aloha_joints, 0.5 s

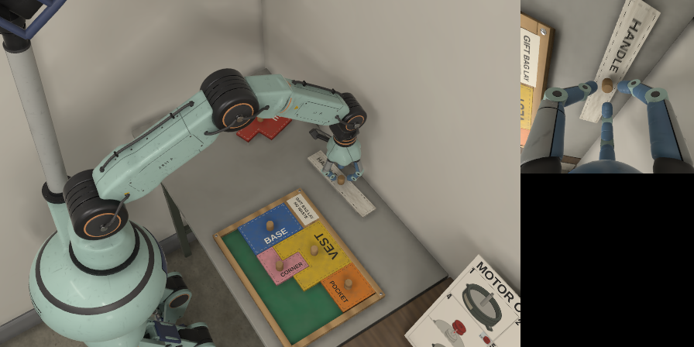R joints 3 49 72 0 51 -4, 604 -33 55, 1 0 -100, 100 1 1, 35, tips 0 -25 147, 22 13 147, -22 13 147. Torso joints 276. Base. Camera 15 -823 1425, 23 53 -81, 89 -46 -4
[0.051, 0.860, 1.252, 0.006, 0.886, -0.063, 0.25, 0.000, -0.025, 0.147, 0.022, 0.013, 0.147, -0.022, 0.013, 0.147, 0.276, 0.000, 0.000, 0.000]

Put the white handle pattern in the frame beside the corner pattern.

[0.056, 0.907, 1.236, 0.018, 0.858, -0.076, 0.02, 0.000, -0.015, 0.147, 0.013, 0.007, 0.147, -0.012, 0.007, 0.147, 0.276, 0.000, 0.000, 0.000]
